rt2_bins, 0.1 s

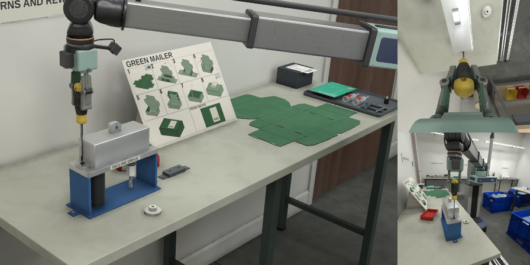R 826 -629 1078, 0 0 -100, 12 99 0, 31. Camera 1678 520 1581, -69 -62 -38, -68 73 5

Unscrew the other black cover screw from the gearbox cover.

0 128 128 128 128 128 84 182
